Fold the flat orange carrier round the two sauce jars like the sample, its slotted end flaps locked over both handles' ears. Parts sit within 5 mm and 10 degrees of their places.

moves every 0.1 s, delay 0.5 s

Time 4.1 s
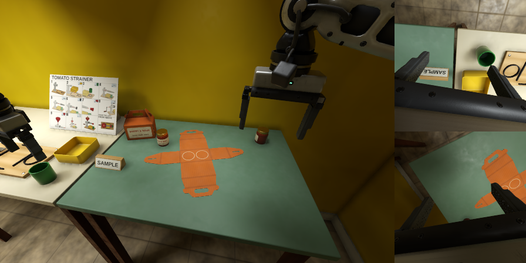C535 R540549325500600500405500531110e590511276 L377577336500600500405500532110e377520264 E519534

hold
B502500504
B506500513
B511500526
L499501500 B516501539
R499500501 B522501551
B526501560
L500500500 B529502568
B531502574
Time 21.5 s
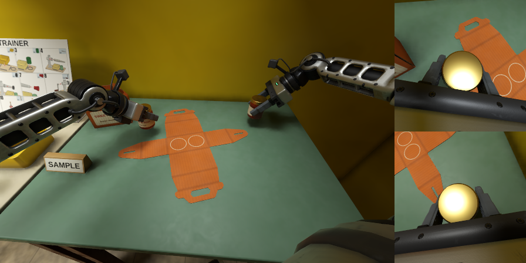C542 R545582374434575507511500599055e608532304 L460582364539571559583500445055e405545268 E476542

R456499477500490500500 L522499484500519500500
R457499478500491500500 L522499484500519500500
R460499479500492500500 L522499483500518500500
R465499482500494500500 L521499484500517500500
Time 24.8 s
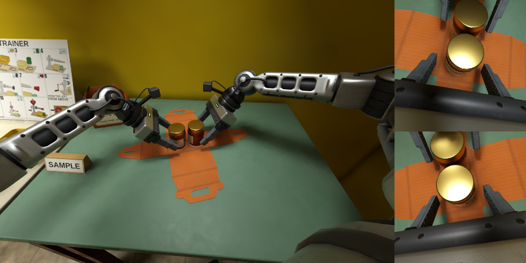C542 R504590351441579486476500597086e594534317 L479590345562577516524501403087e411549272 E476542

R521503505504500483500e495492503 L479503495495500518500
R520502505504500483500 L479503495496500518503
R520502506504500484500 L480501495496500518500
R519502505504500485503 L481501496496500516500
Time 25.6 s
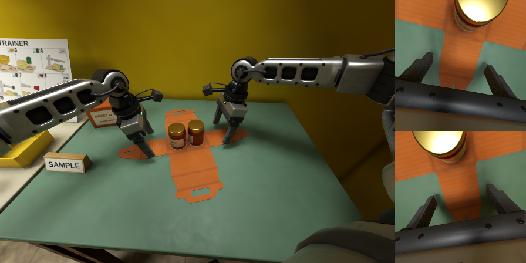C542 R521592355482598495477500597095e591527319 L461592340519598505524500403098e414537276 E476542

hold
hold
R500503500500500500497 L500503501500500501497
R500506500500500500496 L500506501500500501496
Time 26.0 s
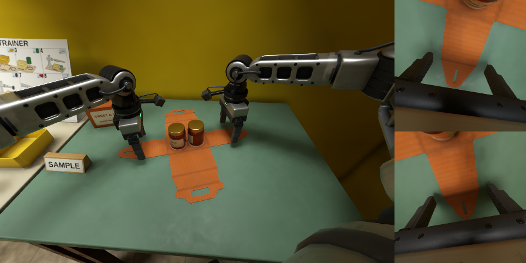C542 R527593357499600500476500597098e589525320 L455593339501600500524500403098e417533277 E476542

R500509500 L501509500
R500510500500500500496 L500510500500500500496
R500510499 L500510500
R500508499499500500497 L500508500
R499505500 L500505500
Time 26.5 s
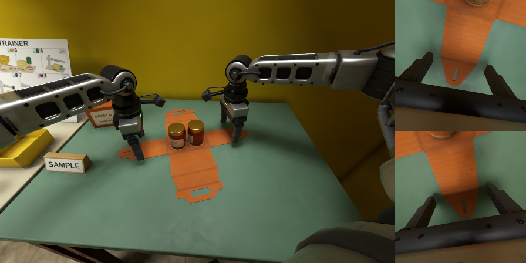C542 R528593357500600500476500597097e589526320 L455593339500600500524500403097e417533277 E476542

R499503501 L500503500
hold
R500503500 L500504500500500500497
hold
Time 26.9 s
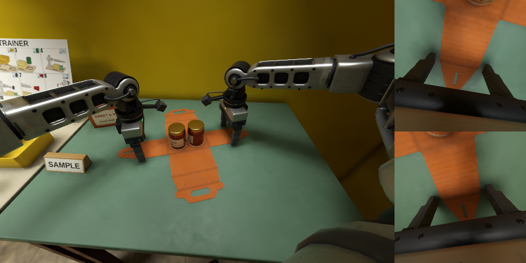C542 R528597357500600500476500597087e588527320 L455597339499600500524500403090e418536278 E476542

R500503500500500500496 L500503500500500500496
hold
L500503501500500500497
hold
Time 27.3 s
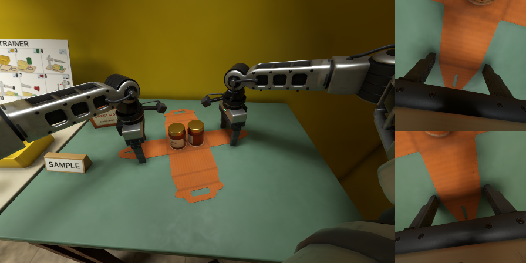C542 R528598357500600500476500597086e588527321 L455598339499600500524500403090e418536278 E476542

hold
R500503499500500500496 L500503500500500500496
hold
R500503500500500500496 L500503500500500500496
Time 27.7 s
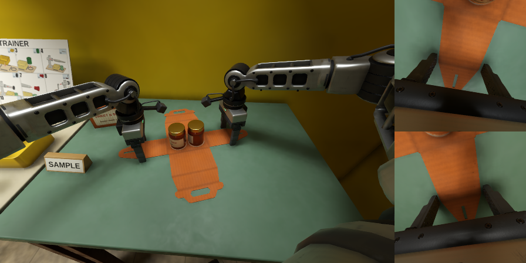C542 R528598357500600500476500597083e588527321 L455598339500600500524500403084e418536278 E476542

hold
R500503500500500500496
hold
L500503500500500500496
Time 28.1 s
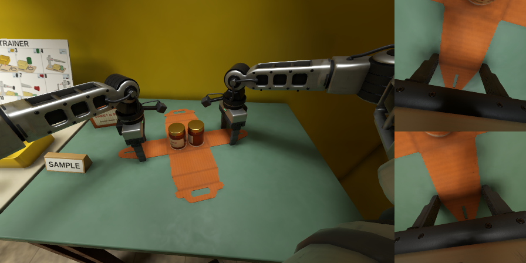C542 R528598357500600500476500597078e588527321 L455598339500600500524500403078e418536278 E476542

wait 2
R500502500
R500501500 L500501500
R501500499 L500500499
R502498497 L501498498
R504497493 L504497494
R506496490 L506496490
R508498487 L508497487
R509499486 L509499486
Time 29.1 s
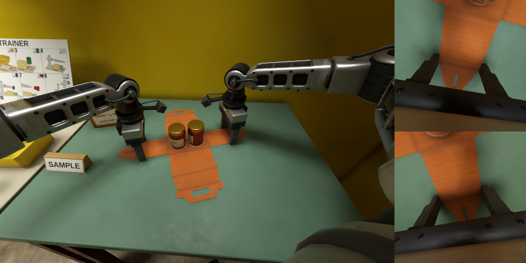C542 R528598357500600500477500597076e588527321 L455598339500600500524500403077e418536278 E476542

R509500485 L509500485
R509499484 L509500484
R510500484 L510500484
R510500485 L510500485
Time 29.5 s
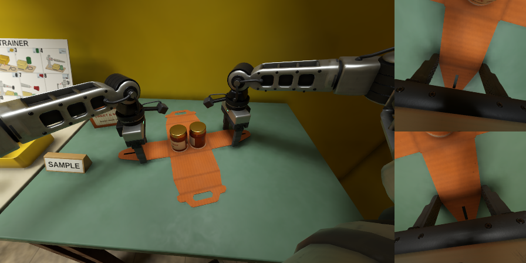C542 R529597353500600500477500597076e591527319 L457596336500600500524500403077e416535277 E476542

R509500485 L509500485
R508500486 L508500486
R506500490 L506500489
R504500493 L504499493
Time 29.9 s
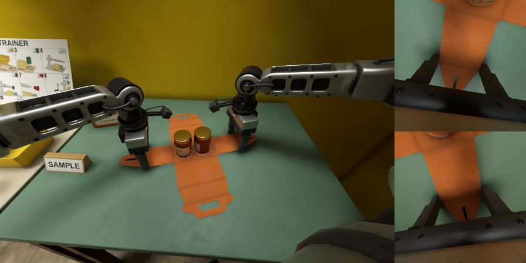C542 R533596347500600500476500597076e596527315 L461596329500600500524500403077e413535275 E476542

R502497496 L503497497
R500494498499500501500 L502493499500501499500
R496487499499499503500 L504486501500501497500
R493480499498500505500 L507480501501500494500
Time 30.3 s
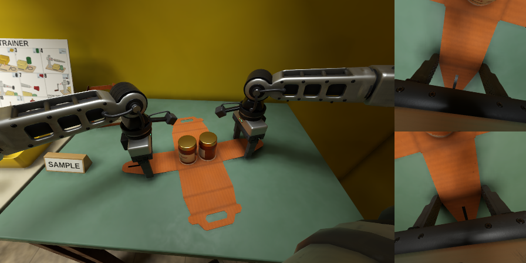C542 R537596341500600500476500597076e602528310 L465596323500600500524500403077e412535274 E476542

R488475497498500508500e503492496 L512476503502500492500
R483474496498500510500 L517475504503500490500
R477476495497500512500 L523476506503500488500
R473480494497500514500 L527480506503500486500
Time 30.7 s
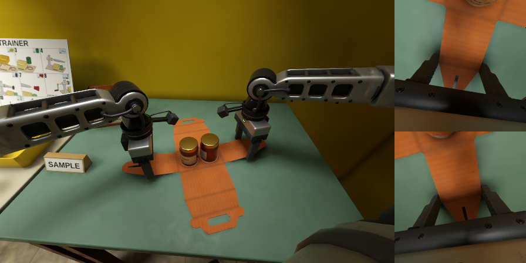C542 R537594340498600500476500597077e603528309 L466593322501600500523500403077e411534274 E476542

R471485493497500515500 L530485507503500485500
R471491493496500515500 L529491507503500485500
R476496495497500512500 L524496506503500488500
R483499496498500508519 L517500504502500492519
